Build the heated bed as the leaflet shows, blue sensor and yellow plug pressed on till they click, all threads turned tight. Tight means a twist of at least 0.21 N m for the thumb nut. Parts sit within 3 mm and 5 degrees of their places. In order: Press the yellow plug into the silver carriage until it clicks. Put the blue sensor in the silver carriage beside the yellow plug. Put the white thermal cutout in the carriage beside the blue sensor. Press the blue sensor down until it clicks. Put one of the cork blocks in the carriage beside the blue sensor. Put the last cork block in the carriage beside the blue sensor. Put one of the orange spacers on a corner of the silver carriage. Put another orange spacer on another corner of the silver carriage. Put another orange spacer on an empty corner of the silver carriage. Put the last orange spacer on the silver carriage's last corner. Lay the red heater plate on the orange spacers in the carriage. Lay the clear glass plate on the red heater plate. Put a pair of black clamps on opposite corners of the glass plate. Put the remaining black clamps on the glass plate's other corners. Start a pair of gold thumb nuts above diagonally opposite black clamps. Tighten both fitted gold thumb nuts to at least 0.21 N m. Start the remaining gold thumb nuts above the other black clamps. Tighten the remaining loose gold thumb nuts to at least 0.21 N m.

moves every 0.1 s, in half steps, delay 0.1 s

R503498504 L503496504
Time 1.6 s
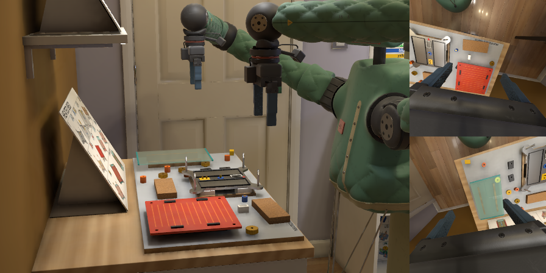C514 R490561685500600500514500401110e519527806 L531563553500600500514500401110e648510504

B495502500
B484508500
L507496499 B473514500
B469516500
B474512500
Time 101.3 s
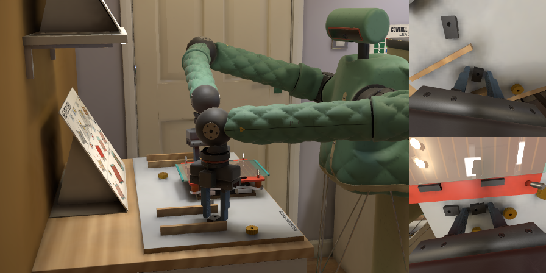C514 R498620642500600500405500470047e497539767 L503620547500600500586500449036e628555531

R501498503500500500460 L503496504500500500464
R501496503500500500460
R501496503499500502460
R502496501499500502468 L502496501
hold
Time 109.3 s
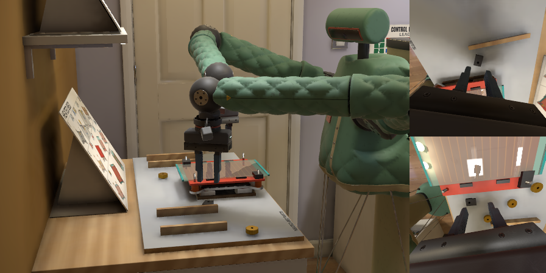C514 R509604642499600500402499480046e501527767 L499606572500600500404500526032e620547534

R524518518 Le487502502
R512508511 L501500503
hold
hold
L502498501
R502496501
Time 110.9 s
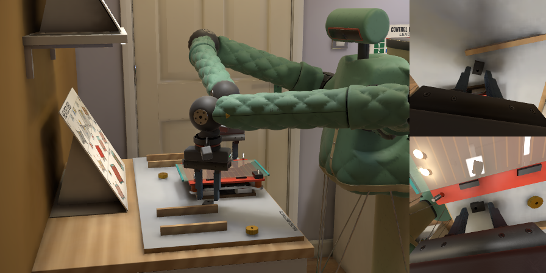C514 R512619644500600500401500484046e499533767 L499619572500600500403500526032e619550534

hold
L501496503
hold
R502496501500500500460 L501496503498500499468
R502496501500500500460
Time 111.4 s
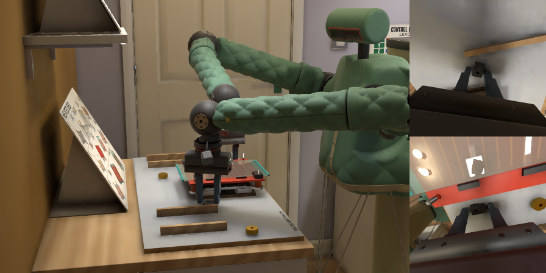C514 R512620644500600500401500484046e499533766 L499620572500600500404500526032e619550534

R501498503498500499460
R503498504498500499460
R503496504500500500500
R502496501 L503496502
R502494501 L503494502
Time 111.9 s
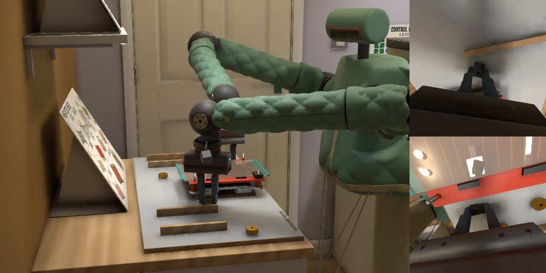C514 R512620644500600500401500484031e498534767 L499620572500600500404500526021e619550534

R502480501 L502478501e493502501
R501464503500494500500 L501464503500496500500
R503456502500470500500 L503464504500468500500
R507456499500446500500e497508494 L500474504500438500500
R507456495500432500500e496512491 L500480504500422500500
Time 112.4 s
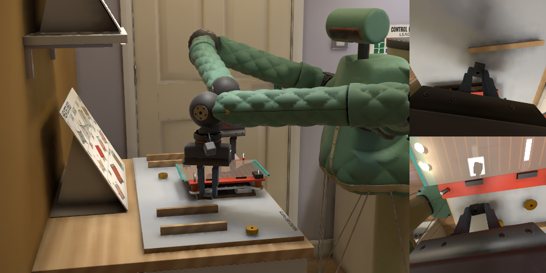C514 R513612644500600500407500464031e499532768 L499614572500600500400500504021e619548534

R508456493500428500500e495516488 L500480504500420500500
R511460492500430500500e495520484 L500480504500422500500
R512458491500430500500e495518484 L500478504500420500500
R517462487500428500500e497518477 L500478504500420500500
R521468484500430500500e497520473 L499478506500422500500
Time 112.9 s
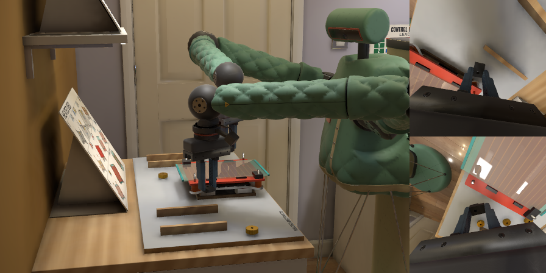C514 R515602641500600500449500414031e498534766 L498609573500600500424500435021e619545535

R525472480500430500500e498522467 L501480507500420500500
R529478477501428498500e498524462 L501480507498420499500
R531486474500430500500 L499480506500422500500
R531492474500436500500 L499478506500420500500
R529504477500460500500 L499480506500420500500e484486507
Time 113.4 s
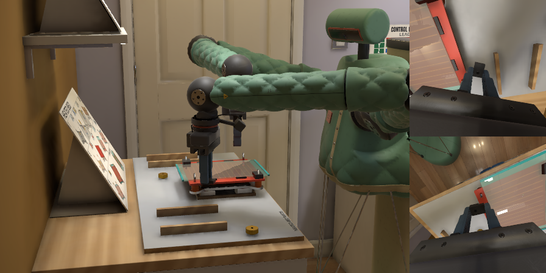C514 R522597634500600500510500400031e498538758 L497605574500600500486500401021e618540536

R524514482 L498478508500420500500e482486508
R515512490498498499500 L497480510500420500500e483482509
L497480510500420500500e483480509
R503498504 L496482511500418500500e482480511
L496482511500420500500e482480511
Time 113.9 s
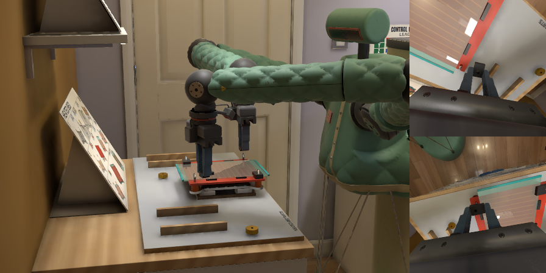C514 R525600632501600500516500401031e498540755 L496601575500600500551500414021e617537538

L496484511500422500500e481478513
L493484512500420500500e479476513
L493486512500420500500e479478513
L494486515500420500500e478476515
L494488515499420502500e478476515
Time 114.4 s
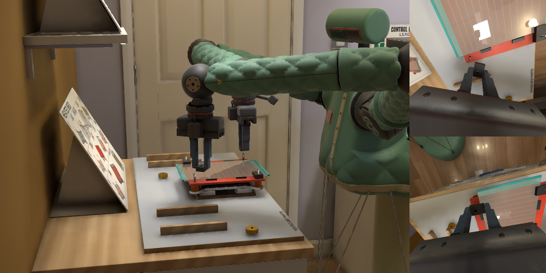C514 R525600632501600500516500401031e498540755 L494598578500600501597500478021e615529541

L491492516500426500500e475476516
L486498524500450500500e465480517
L481502530500476500500
L487506523
R502496501 L497506510
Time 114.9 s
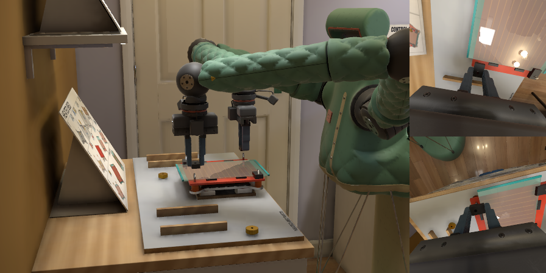C514 R525600632501600500516500401031e498540755 L490598584500600500599500516021e609524545

L503504502
L504502500
hold
hold
hold
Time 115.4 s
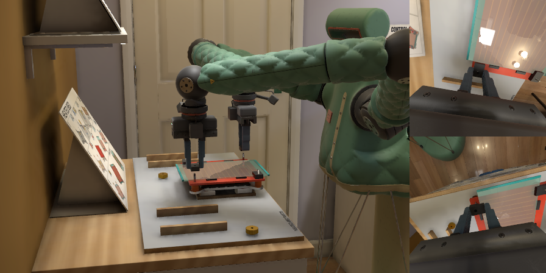C514 R525600631501600500516500401031e498540755 L490600584500600501599500516021e609524544

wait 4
R503496502
hold
hold
hold
R502498501 L503498502
R502502501500502500500 L503504502
R501504503 L503508504
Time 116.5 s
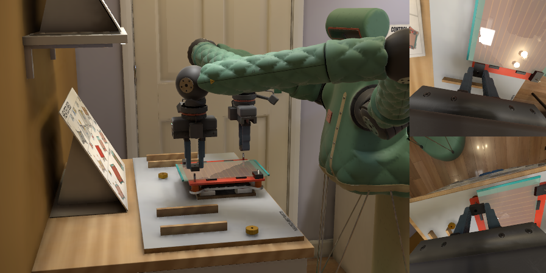C514 R526600631501600500516500401031e498540755 L490600584500600501599500516021e610525544

R501504503500504500500 L501508503
R501504503 L501506503
R503506502 L502506501
R503508502499500502500 L503508502
R501508503 L503508502
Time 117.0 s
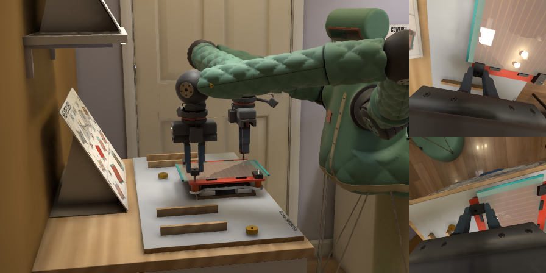C514 R525602631500600500514500401031e498541754 L490603584500600501599500516021e609525544

R503508504 L503508502
R503508504 L502508501
R502508501 L502508501
R502508501 L503506502
R503506504 L503508502
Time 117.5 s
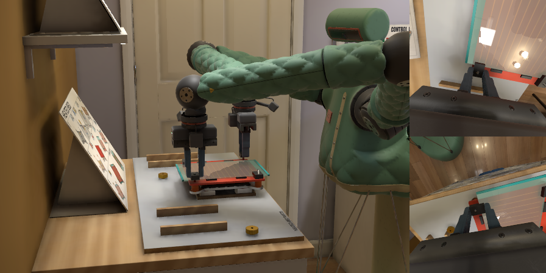C514 R525605631500600500514500401031e498542754 L490606583500600501599500516021e609526544

R503508504 L503512502
R503508504 L502512501498498499500
R503512504
R503514504
hold
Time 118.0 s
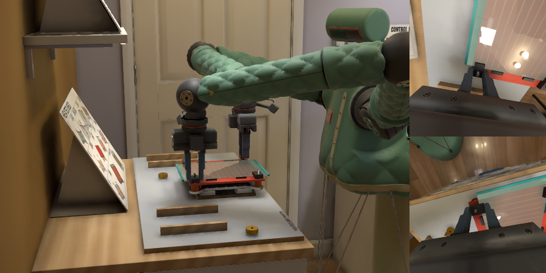C514 R525606631499600499514499401031e498542755 L490608583500600500599500517021e608526544

R501498503
hold
hold
R503496504
hold
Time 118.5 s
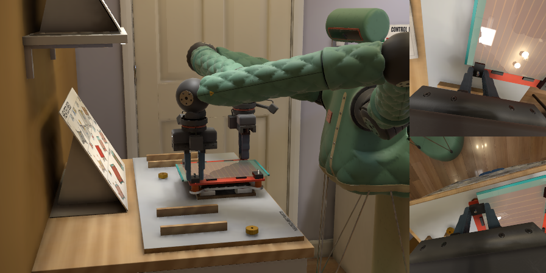C514 R525606631500600499514499401031e497543755 L490608583500600500599500517021e608526544

hold
R503496504
R503498502
hold
R503498504
R502498505
R500498504
R500498504
R502500505
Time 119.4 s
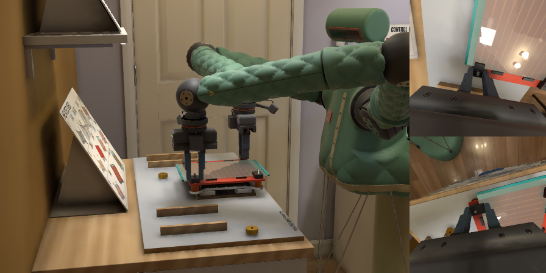C514 R525606631500600499514499401031e497543755 L490608583500600500599500517021e608526544

R502504505
R502506505
R502504505
hold
hold
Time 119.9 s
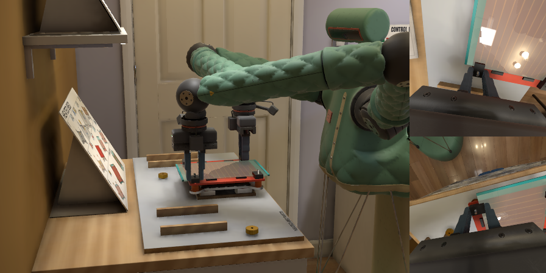C514 R525607631500600499514499401031e497544755 L490608583500600500599500517021e608526544

hold
R501496503500500500500 L502496501500500500500
hold
hold
hold
R501496503500500500500
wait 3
R503498504500500500511 L502496501500500500520
R503498504502500501500
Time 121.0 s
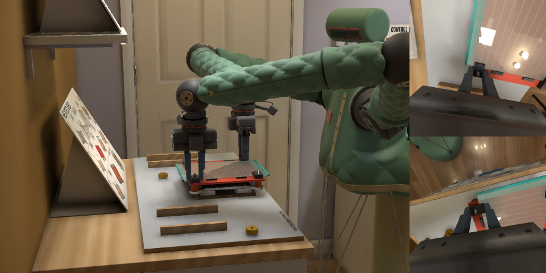C514 R525607631501600499514498401031e497544755 L490608583500600501599500517021e608526544

R502498505503500502500
L503496504497500501500
L503496504
hold
R502492501 L502492501
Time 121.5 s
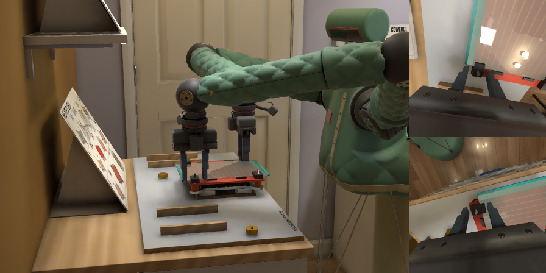C514 R525608632500600500514500401042e497544755 L490608583500600500599500517041e608526544

R502474501 L502474501
R498458508 L499458511
R480458528 L486456538
R456470549 L470466566500500500500
R440494562 L457484584
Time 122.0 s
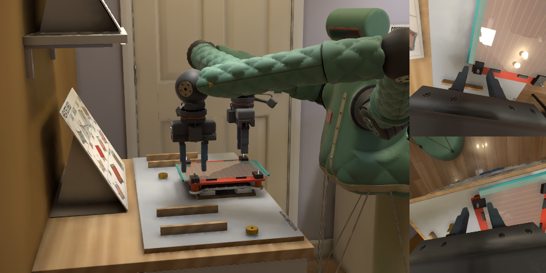C514 R522600635500600500514500401042e497541761 L488601588500600500599500516041e604520548

R436518565 L453500591e418478543
R439532564 L453506591e415484544
R440536562 L455506592e414484550
R444532558 L458506591e416486551
R451528555 L459508589
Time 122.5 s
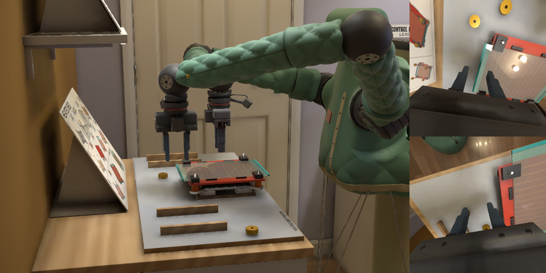C514 R505607651500600500514500401042e493547779 L475601611500600500599500517041e585513561

R461522545 L460520583
R473516531 L466532568
R487506515 L477534549
L488530530
L497518514
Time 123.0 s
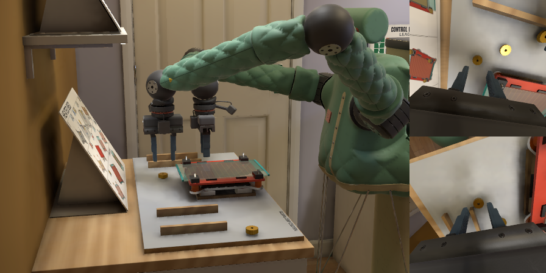C514 R497612660500600500514500401042e492550786 L466609629500600500599500517041e571512571

L501510507
L501504503
L501502503
L502500501
hold
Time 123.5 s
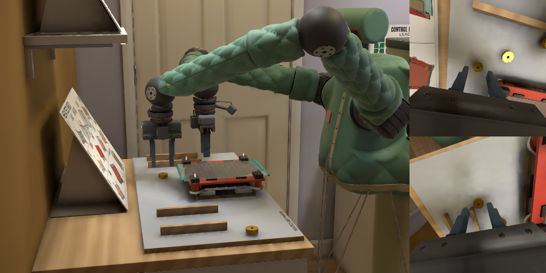C514 R497612660500600500514500401042e492550786 L465612631500600500599500516041e569512571

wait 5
L502496501
hold
hold
R502500501 L502500501
R502516501 L502516501
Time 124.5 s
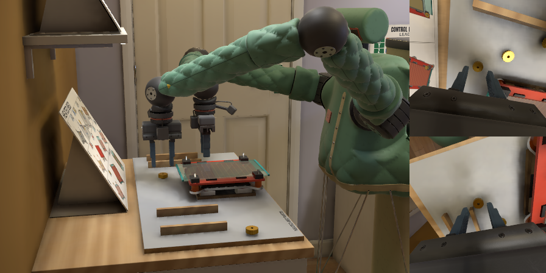C514 R497612660500600500514500401042e492550786 L466612630500600500599500517041e570512571

R502536501e495524493 L502534501
R501540503 L501540503
R501532503 L503532504
R503516502 L503516504
R503504502
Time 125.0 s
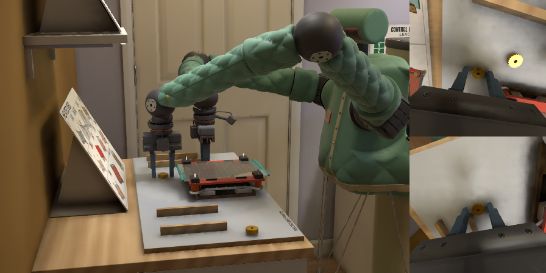C514 R497621660500600500514500401042e492554785 L466621630500600500599500517041e567515571

hold
hold
R501496503500500500460 L502496501500500500460
R501496503500500500460
R501496503500500500460
R502498501500500500472
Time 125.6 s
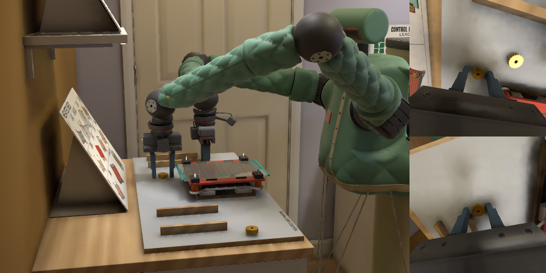C514 R497621660500600500514500401027e492554785 L466621630500600500599500517027e567515571

R502494501 L503494504
R502476501 L503478504
R505456498500496500500 L503458499500498500500e499504497
R522440485500476500500 L513434482500492500500
R539436467500454500500 L524422461500484500500
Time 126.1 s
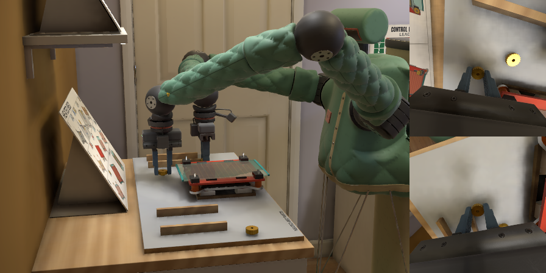C514 R497615659500600500517500401027e492550784 L466615630500600500598500518027e571514569

R556442449500436500500 L536424440500478500500
R565452442498428499500e504496431 L542442425500478500500
R566460441498426499500 L547464416498478499500
R564462440500424500500 L550478411498478499500
R566466441500426500500 L550482411498478499500e560526456
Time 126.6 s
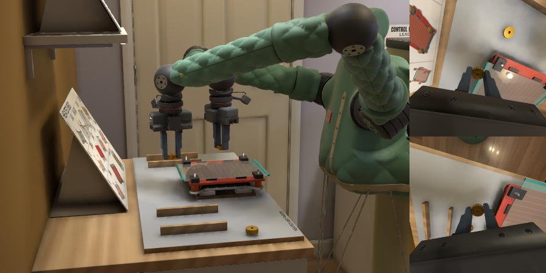C514 R513602645500600500571500429027e494547767 L476601611500600500593500536027e590511559

R564474444500434500500 L549482413500480500500
R551492458498456499500 L549484413500480500500
R533510475 L544486422498482499500
R514510492 L533494441498488499500
R504504500 L524502461
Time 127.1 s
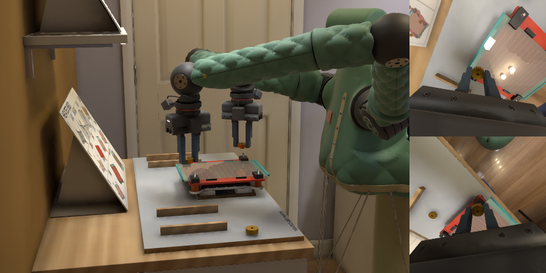C514 R525600633500600500593500462027e496549756 L488598588499600500585500552027e608517549

R501498503 L513506482
L506506494
L502504501
L503502504
hold
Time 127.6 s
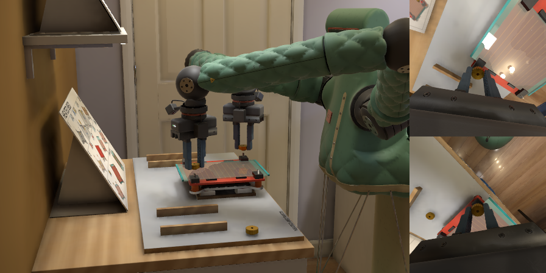C514 R525601633501600500593500462027e496549755 L490600584500600500585500553027e609519547

hold
L502496501
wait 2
R502502501 L502502501
R502508501 L502506501
R501510503499498502500 L503508502
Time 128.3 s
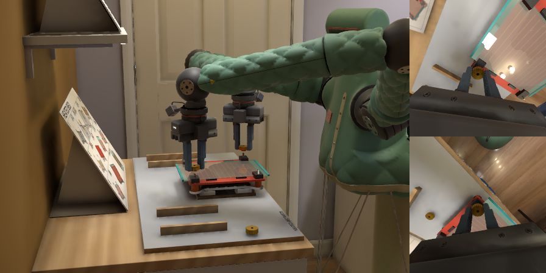C514 R525602633500600500592500462027e495550755 L490602583500600500585500553027e609519547

R501510503 L503508502
R503510504500500500500 L503510504
R503512502 L501510503
L502508501
L502500501
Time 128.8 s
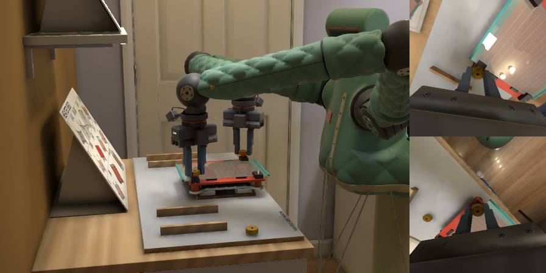C514 R525604633500600500593500462027e495551755 L490605584500600500585500553027e609520547

hold
hold
R501500503500546500500e503490495 L502500501500544500500
R501502503500594500500 L502500501500588500500e485534487
R501502503500614500500 L502500501500606500500
R501502503500616500500 L502500501500610500500
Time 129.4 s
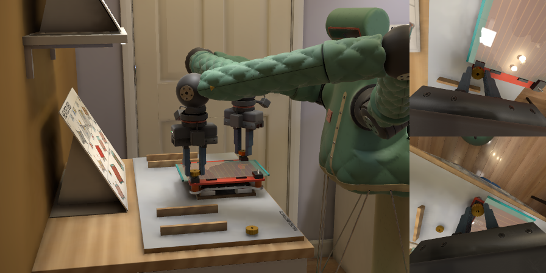C514 R525604633500600500561500421027e496546756 L490605584500600500600500506027e609525545

R501502503500616500500e510472494 L501500503500610500500e485532489
R501502503502616501500 L501500503500608500500
R500502504502614501500 L501500503500606500500
R502502505500614500500 L501500503500606500500
R502502505502614501500e516464493 L501500503500608500500e488528493
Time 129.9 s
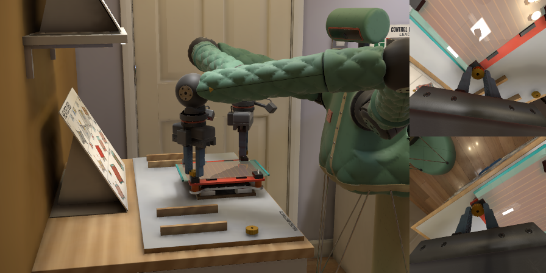C514 R525605633500600500460500408027e499537756 L490605584500600500559500419027e608530542

R502502505502614501500 L501500503500608500500
R502502505502616501500 L502500501500610500500
R502502505502616501500e519460487 L503500502500610500500
R503502506502616501500 L503500502500608500500e488524493
R503502506502618501500 L503500502500610500500
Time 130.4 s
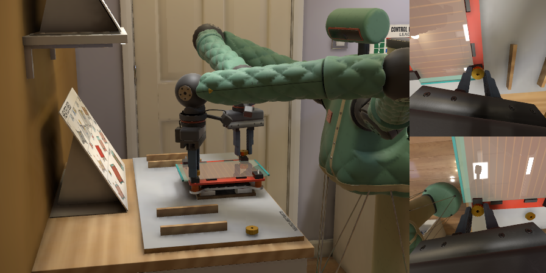C514 R525605633500600499401500488027e505524755 L490605584500600500465500406027e608535540

R503502506503622499500 L503500502500614500500
R503502506503622499500e533450477 L503500502500616500500e489520496
R504502505503622499500 L503500502500616500500
R504502505502622501500 L503500502500614500500
R504502505502622501500 L503500502500614500500e490520497
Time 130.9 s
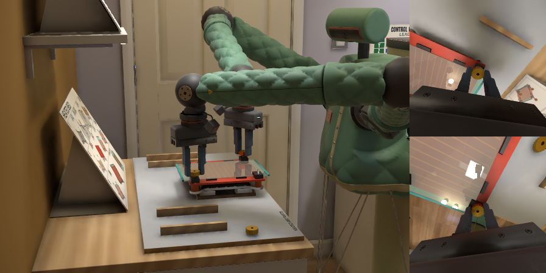C514 R525605633500600499445501584027e514508753 L490605584500600500401500484027e608539539

R504502505503620499500 L503500502500614500500
R505502503503620499500e554446461 L503500502500614500500
R505502503503620499500 L502500501500614500500
R505502503502620501500 L503500499500614500500e490518497
R505502503502620501500 L502500501500612500500
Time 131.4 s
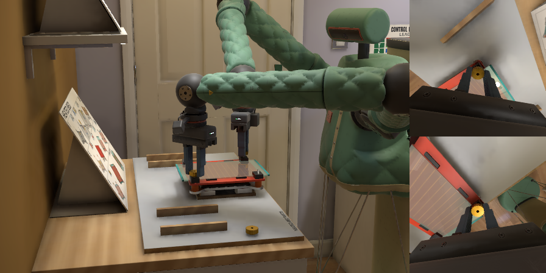C514 R525605633500600499550501587027e530491746 L490605584500600500436500577027e608543538

R505500503502598501500 L502500501500612500500
R503500502503554499500 L502500501500616500500e492516498
R503500502501516498500 L502500501500592500500
L502500501500548500500
L502500501500516500500
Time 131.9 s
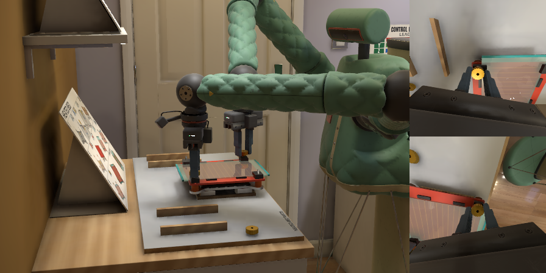C514 R525605633500600500583500556027e538485742 L490605584500600500514500599027e608546537

hold
hold
R502496501500500500500 L502496501
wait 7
R503498502500474500511 L502498501500472500510
R503500502500444500500 L502500501500442500500
